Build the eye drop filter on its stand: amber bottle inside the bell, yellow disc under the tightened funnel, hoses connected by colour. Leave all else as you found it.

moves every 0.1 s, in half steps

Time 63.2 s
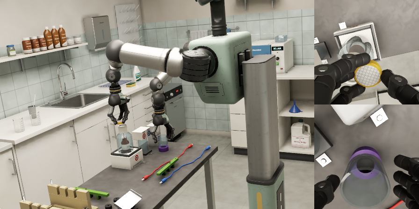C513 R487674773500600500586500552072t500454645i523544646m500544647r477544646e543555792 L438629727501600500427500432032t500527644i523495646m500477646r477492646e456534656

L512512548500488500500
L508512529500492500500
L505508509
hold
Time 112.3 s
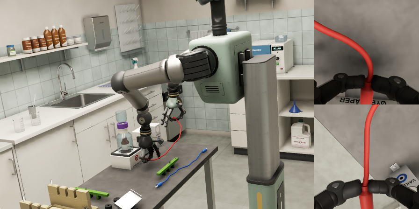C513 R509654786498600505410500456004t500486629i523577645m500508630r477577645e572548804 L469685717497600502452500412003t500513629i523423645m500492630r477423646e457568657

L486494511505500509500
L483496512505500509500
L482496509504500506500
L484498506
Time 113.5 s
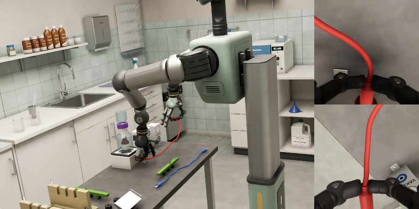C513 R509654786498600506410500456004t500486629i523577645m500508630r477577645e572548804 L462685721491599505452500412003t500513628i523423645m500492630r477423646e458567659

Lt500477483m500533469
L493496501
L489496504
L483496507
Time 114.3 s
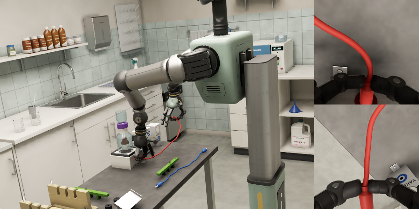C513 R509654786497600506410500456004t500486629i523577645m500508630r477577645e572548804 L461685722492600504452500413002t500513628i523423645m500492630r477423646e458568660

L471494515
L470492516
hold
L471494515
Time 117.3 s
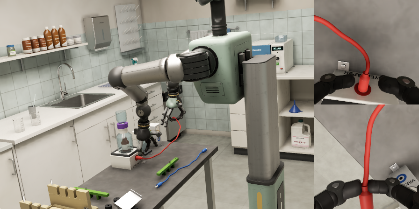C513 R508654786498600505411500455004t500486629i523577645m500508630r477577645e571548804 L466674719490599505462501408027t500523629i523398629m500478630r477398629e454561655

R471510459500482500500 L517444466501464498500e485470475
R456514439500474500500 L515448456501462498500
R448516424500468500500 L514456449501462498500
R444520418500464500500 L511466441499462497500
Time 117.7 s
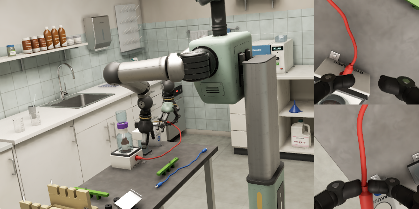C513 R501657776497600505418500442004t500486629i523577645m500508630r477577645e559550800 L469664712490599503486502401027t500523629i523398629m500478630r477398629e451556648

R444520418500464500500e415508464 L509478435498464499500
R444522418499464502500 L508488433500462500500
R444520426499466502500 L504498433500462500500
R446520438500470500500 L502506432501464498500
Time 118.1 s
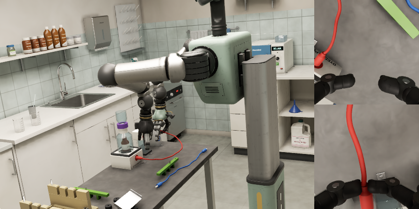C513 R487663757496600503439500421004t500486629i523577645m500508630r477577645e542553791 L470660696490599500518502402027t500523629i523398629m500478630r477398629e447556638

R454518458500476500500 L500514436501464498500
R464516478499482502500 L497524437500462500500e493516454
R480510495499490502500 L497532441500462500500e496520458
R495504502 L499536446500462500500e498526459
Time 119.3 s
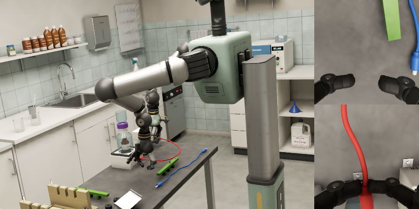C513 R478666751495600503451500413004t500486629i523577645m500508630r477577645e534556785 L469676674492600496568502427027t500523629i523398629m500479630r477398629e446567620

L503498499
hold
hold
L502498501
L504498502
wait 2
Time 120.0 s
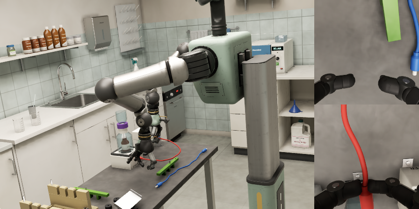C513 R478666751495600503451500413004t500486629i523577645m500508630r477577645e534556785 L469676674492600496568502427027t500523629i523398629m500479630r477398629e446567621

hold
R492496503499500497500
R483494507499502497500
R478494509499504497500
R480496510
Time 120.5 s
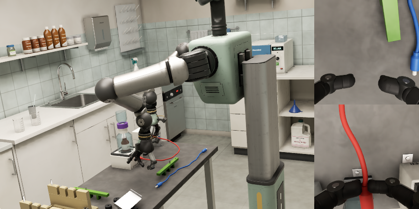C513 R475666753497600502450500414004t500486629i523577645m500508630r477577645e532556784 L469676674492600496568502427027t500523629i523398629m500479630r477398629e446567621

R485498508
R490498506
R493496505
R491496505
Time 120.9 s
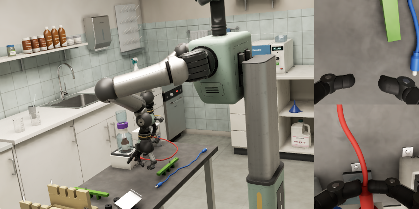C513 R472666754497600502450500414004t500486629i523577645m500508630r477577645e531556783 L469676674492600496568502427027t500523629i523398629m500479630r477398629e446567621

R491494505
R488494506t500514491i500501500m500479485
Rt500517489m500476482
Rt500519488m500473479
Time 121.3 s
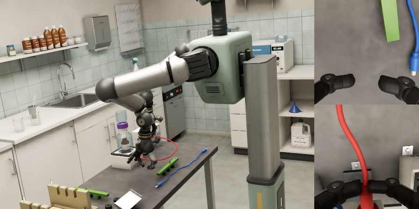C513 R471665755498600502450500414004t500486629i523578645m500508630r477577645e530556782 L469676674492600496568503427027t500523629i523398629m500479630r477398629e446567621

Rt500521485m500471475
R491496505t500522483m500468471
R491496505t500523483m500467470
R490496506
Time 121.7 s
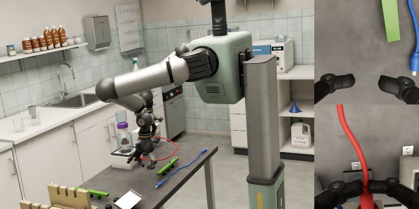C513 R471665755498600502450500414003t500487628i523578645m500508629r477577645e530556782 L469676674492600496568502427027t500523629i523398629m500479630r477398629e446567621

R485498508
R483500507
R480496510e490492489
R474494512
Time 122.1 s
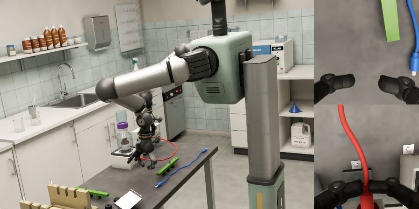C513 R470666755498600502450500414003t500488628i523578645m500508630r477577645e529556781 L469676674492600496568502427027t500523629i523398629m500479630r477398629e446567621

R471494515
R467494517
R467494517
R471492515
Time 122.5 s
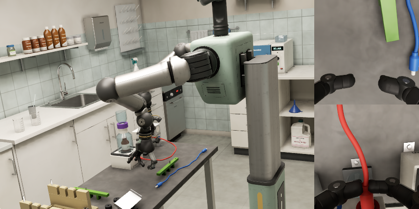C513 R469666756498600502450501413003t500488628i523578645m500508630r477577645e528556780 L469676674492600496568503427027t500523629i523398629m500479630r477398629e446567621

hold
R472494513
R480494508
R489494504
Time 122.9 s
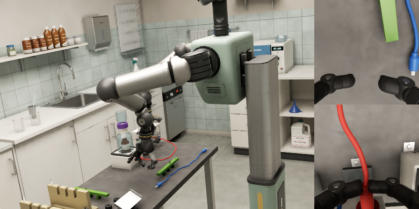C513 R469666756498600502450501413003t500488628i523578645m500508630r477577645e528556780 L469676674492600496568503427027t500523629i523398629m500479630r477398629e446567621

R498494499499502502500
R503496495
R505496494
R508496493
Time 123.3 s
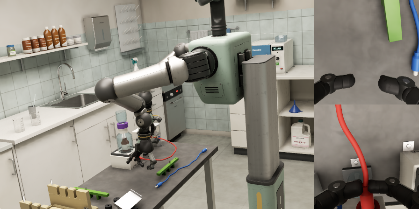C513 R469666756497600502449500414003t500488628i523578645m500508630r477577645e529556782 L468676675492600496568502427027t500523629i523398629m500479630r477398629e446567621

hold
hold
R504496497 B500500500
hold
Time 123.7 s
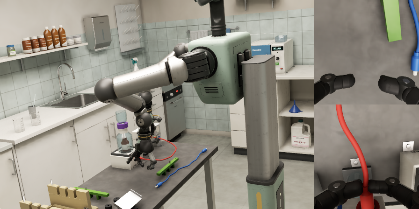C513 R469666756497600502449500414003t500488628i523578645m500508630r477577645e530556782 L469676674492600496568502427027t500523629i523398629m500479630r477398629e446567621

hold
hold
R503498499
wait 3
Rt500523482
Rt500519486i500503498m500472476r500504498
Rt500506495i500513493m500489491r500514492
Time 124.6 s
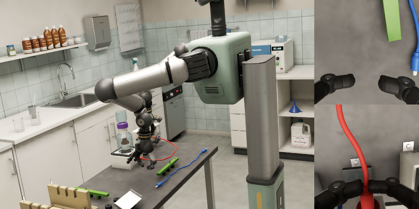C513 R469666756497600502449500414003t500488628i523578645m500508630r477578645e529556782 L469676674492600496568502427027t500523629i523398629m500479630r477398629e446567621

Rt500493500i500520488m500508500r500519489
Rt500489501i500518488m500514501r500515491
Rt500488501i500514489m500515501r500513491
Ri500505495r500509493
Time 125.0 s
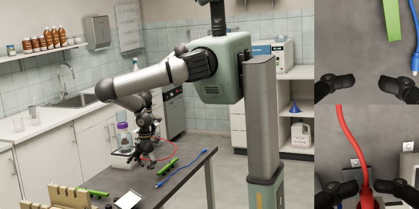C513 R469666756497600502449500414021t500480629i523597634m500518630r477596635e529556782 L469676674492600496568502427027t500523629i523398629m500479630r477398629e446567621

Rt500496500m500504500
Rt500499500i500504496
Rt500501500i500504497m500499500
hold
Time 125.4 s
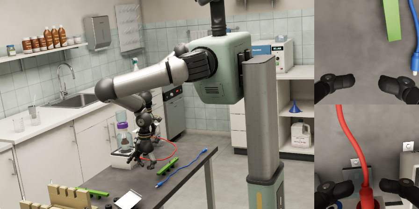C513 R469666756497600502449500414029t500476629i523597634m500523630r477602630e530556782 L469676674492600496568502427027t500523629i523398629m500479630r477398629e446567621

R509486495500498500500m500499500
R519470489500496500500i500504496
R534456494500500500500i500504496
R549448504500510500500
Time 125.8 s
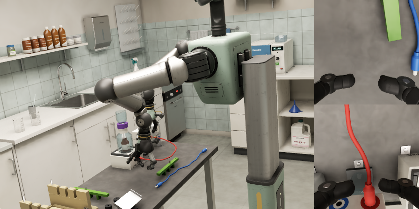C513 R474659755497600502449500414028t500477629i523599632m500522630r477602630e532552785 L468676674492600496568502427027t500523629i523398629m500479630r477398629e446567621

R567448517500518500500
R581454530500524500500
R591468533500534500500e575480547
R592484525500546500500
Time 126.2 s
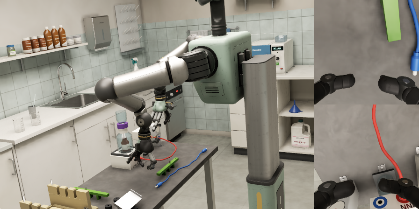C513 R492650761496600502431499428028t500477629i523599632m500522630r477602630e547547795 L469676674492600496568502427027t500523629i523398629m500479630r477398629e446567621

R589504514502558501500
R584520505502566501500
R577530502502568501500
R575538501502570501500
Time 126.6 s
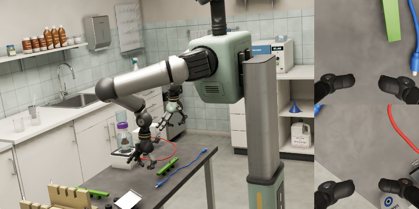C513 R510655763497600505405499469028t500477629i523599632m500522630r477602630e561551801 L469676674492600496568502427027t500523629i523398629m500479630r477398629e446567621

R570546498504572500500e526530510
R565554498504572500500e518534504
R550558498504566500500e512538503
R537558498502558501500e505536498
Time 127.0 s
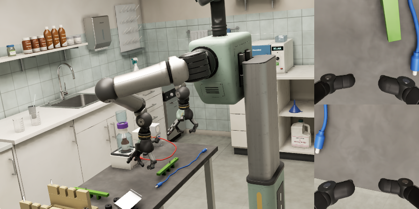C513 R522668763500600508402498520028t500477629i523599632m500522630r477602630e566559803 L469676674492600496568502427027t500523629i523398629m500479630r477398629e446567621

R521548497502544501500
R512534499502532501500
R504518497502516501500
R502506496500506500500
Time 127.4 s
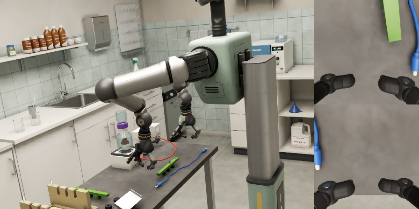C513 R524675763501600509408497540028t500477629i523599632m500522630r477602630e566564802 L469676674492600496568502427027t500523629i523398629m500479630r477398629e446567621

hold
hold
hold
B494501500
B480504501
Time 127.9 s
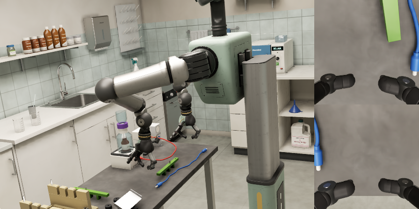C513 R525675763501600508408498540028t500477629i523599632m500522630r477602630e567564802 L469676674492600496568502427027t500523629i523398629m500479630r477398629e447567620

B465507501
R511492492502500501500 B456509501
B457509501
B466507501
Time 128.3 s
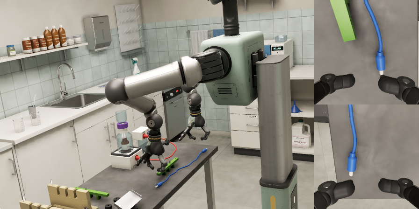C513 R539674750501600509408497539028t500477629i523599632m500522630r477602630e580564791 L483676661492600496568503427027t500523629i523398629m500479630r477398629e460567608

B482503501
L486506511
hold
hold
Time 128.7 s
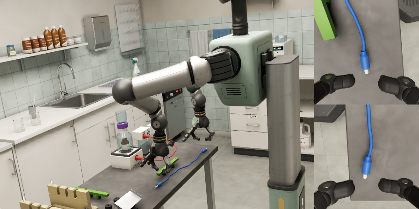C513 R541675748501600509408498539028t500477629i523599632m500522630r477602630e582564787 L485676659492600496569502427027t500523629i523398629m500479630r477398629e463567605

hold
hold
hold
hold
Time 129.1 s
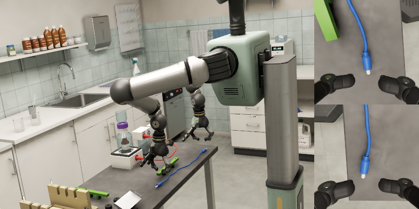C513 R541674748501600509408498539028t500477629i523599632m500522630r477602630e583564788 L486676659492600496569502427027t500523629i523398629m500479630r477398629e463567605

hold
hold
R497514501500506500500 L498512504500494500500
R500528500500514500500 L500526504500486500500
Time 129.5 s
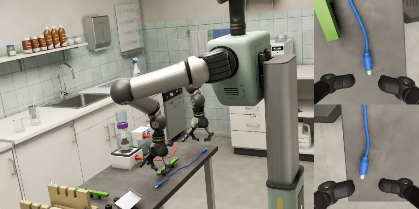C513 R541675748501600509408498540028t500477629i523599632m500522630r477602630e582565787 L485677660492600496569502428027t500523629i523398629m500479630r477398629e463568606

R500544500500524500500 L502544505500478500500
R500556500500528500500 L500556504500474500500
R500556500502520501500 L499556502500480500500
R500548500502512501500 L499546502500488500500
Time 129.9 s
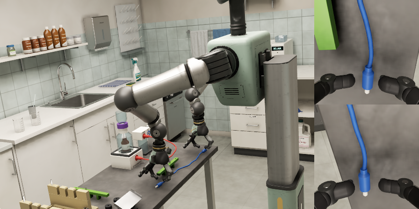C513 R540687749503600508417498556028t500477629i523599632m500522630r477602630e580572785 L485689661493600494581502441027t500523629i523398629m500479630r477398629e465576609

R501536498e490518493 L500534500
R502522496e492508494 L502522496e502510505
R502508496 L502510496e502502505
R503504499i500505495
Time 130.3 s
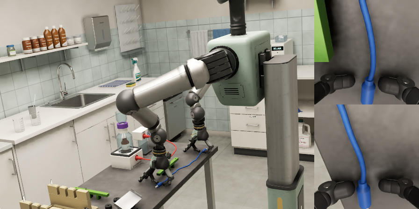C513 R540692749503600509419497558027t500477628i523600631m500522630r477602630e579575784 L485694661494600494582502443026t500523628i523398629m500479630r477398629e466579610

Ri500505495
Ri500505495
Rt500500501i500502498m500499501 L501504498m500501501
Rt500504501m500496501 L501502498t500497501m500504501
L501500498
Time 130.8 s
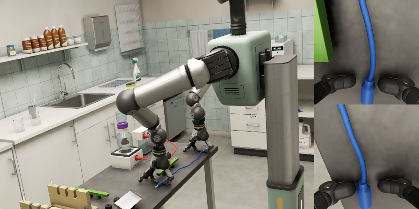C513 R540692749503600509418498558026t500478628i523601630m500521630r477602630e579575784 L485694661494600494582502443025t500522628i523398629m500480630r477398629e466579610

R501502498m500496501 Lt500496501m500504501
Rt500503501m500496501 Lm500505501
Rm500496501 L501500498t500497501
Rt500502501m500495501 Lm500505500
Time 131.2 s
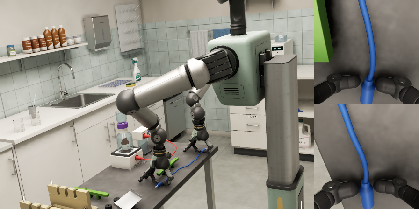C513 R540692749503600509419498558017t500482628i523601631m500516630r477602630e579575784 L485693661494600494582502443016t500519629i523398629m500485631r477398629e466579610

Rt500503500m500495500 Lt500497500m500505500
Rm500498500 Lt500497500m500505500
Rt500507496i500500499m500487493r500499500 Lt500496500m500505500
R503500499t500515490i500497502m500475482r500497503 L501498498t500497498i500501501m500506496r500501501
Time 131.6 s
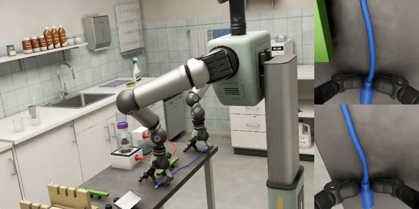C513 R540693749503600509419497558011t500484628i523600631m500512630r477600631e579575784 L485693661494600494582502443008t500516628i523398629m500490631r477398629e466579610

R503486499t500521485i500494505m500468471r500494505 L501490498t500489493i500503503m500519486r500505504
R501468498498496499500t500521486i500492506m500471475r500493505 L499476497t500482487i500505504m500528475r500506505
R497450492498486499500t500519489i500494505m500473479r500493505 L501456498500508500500t500484490i500506505m500524482r500506505
R494438488500474500500t500517491i500496503m500475483r500493505 L504442497500516500500t500488494i500506505m500519488r500506505
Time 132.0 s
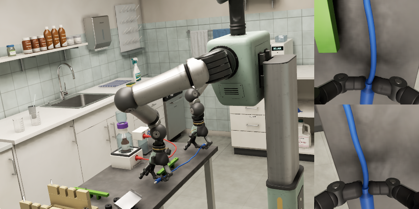C513 R540687748503600508416498554003t500487626i523591639m500508627r477593637e580571785 L485689661494600494581502441003t500514626i523402632m500493628r477403633e465576609

R492428485501468498500t500517490m500473481r500493504 L503428499500522500500t500491496i500506505m500515492r500506505e488452497
R487424485501466498500t500518489m500472479r500493504 L501420503500528500500t500490496i500507505m500516491r500507505e488444501
R482424487499464497500t500520487i500499501m500471476e482452500 L498418508498530499500i500507504r500507504e488444501
R481426489499464497500r500494503e482452500 L499418511498528499500t500488494i500507504m500519488r500505503e494448504
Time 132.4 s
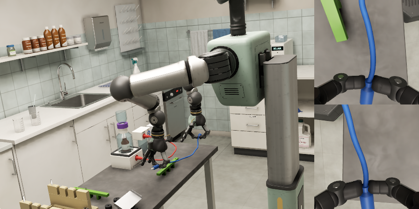C513 R536668745501600509404499527003t500488627i523589640m500508629r477585642e578562786 L485670663493600495565501424004t500514628i523411639m500492630r477412640e463565608

R478426491500464500500m500470475r500494503e485454499 L499418520498528499500i500507504r500506503e498442514
R475430492500466500500 L499424526498528499500t500489494i500507504m500518489r500507504e498428528
R467430495499466497500r500495502e480450495 L499426535498528499500i500507504e502428532
R463434498499466497500e474438490 L497434539498526499500i500507503r500506503e504442529
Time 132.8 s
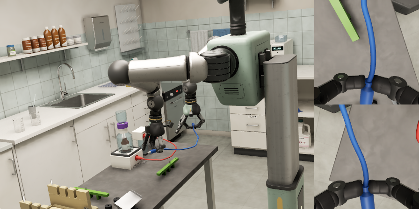C513 R529653744500600508400500501003t500488628i523589640m500508629r477579645e575552786 L484653669492600496548500412004t500514628i523418643m500492630r477418643e462550612

R465438499501468498500t500520485m500469474e477444487 L497442534500522500500i500505503e507446528
R472446498500472500500t500521485m500469473e486458491 L498452523500518500500e511446523
R484460497500480500500m500468473e493468492 L500464513500514500500r500502501e506464512
R493472497500488500500t500521484m500468472e492474494 L501474507500508500500e505480504
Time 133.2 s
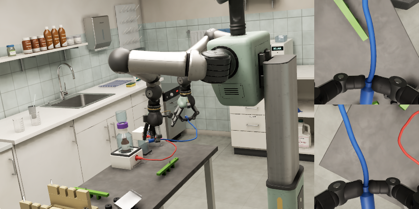C513 R524644744498600508401500484003t500488628i523589640m500508629r477577645e572541784 L483645674492600497537500407004t500514628i523422645m500492630r477421645e464539616

R497486496500494500500t500522484e494486495 L502486501500504500500
hold
hold
R501498498
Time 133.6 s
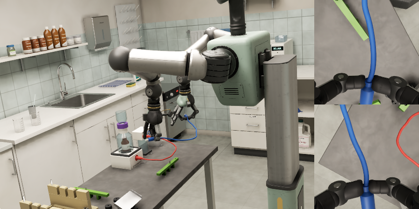C513 R524642744498600508402500481003t500488628i523589640m500508629r477577645e572539784 L483643674492600497536500407004t500514628i523422646m500492630r477422645e464538616

hold
hold
R504498497 L502500496
L502500496
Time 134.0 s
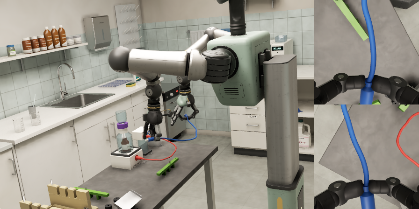C513 R524642744498600508402500481003t500488628i523589640m500508629r477577645e572539784 L483643674492600497536500407004t500514628i523422646m500492630r477422645e464538616

hold
hold
hold
hold
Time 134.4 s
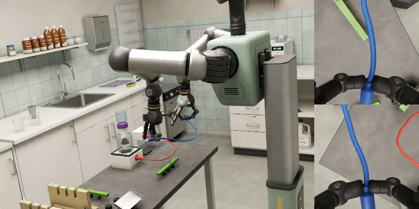C513 R524642744498600508402500481003t500488628i523589640m500508629r477577645e572539784 L483643674492600497536500407004t500514628i523422646m500492630r477422645e464538616

hold
hold
hold
hold
